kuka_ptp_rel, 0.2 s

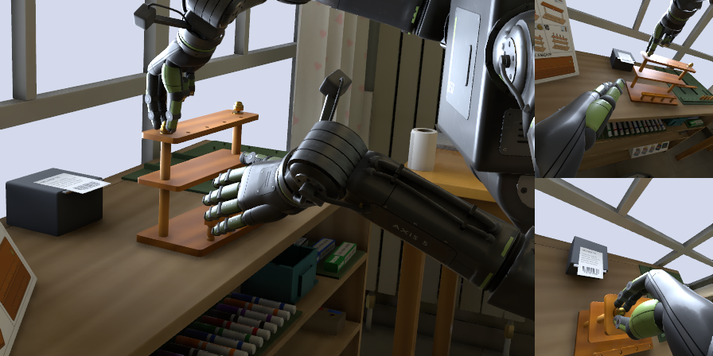R joints 103 11 -101 85 74 -105 125, 529 -61 201, 0 0 -100, 58 -81 0, 10, tips 14 35 125, 24 59 126, 6 61 127, -10 42 56, -22 42 51. L joints -5 51 11 122 103 -72 21, 336 203 158, -34 -75 -57, -93 37 7, 30, tips 56 -104 74, 27 -144 97, 4 -154 102, -18 -145 98, -40 -123 85. Torso joints 384. Base. Camera 371 1247 469, 0 -97 -26, -100 -1 6

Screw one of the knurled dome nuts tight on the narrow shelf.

R: PTP_REL {A1 0.64, A2 5.17, A3 0.00, A4 7.87, A5 -4.76, A6 7.25, A7 -10.59}
R: GRIP(15.1)
R: SET_thumb({thumb_x 0.0, thumb_y -5.3, thumb_z 0.1})
R: SET_index({index_x 0.2, index_y 5.7, index_z 0.4})
R: SET_middle({middle_x 0.1, middle_y 5.0, middle_z 0.4})
L: PTP_REL {A1 0.00, A2 0.01, A3 -0.01, A4 0.08, A5 -0.04, A6 0.03, A7 0.07}
L: GRIP(29.7)
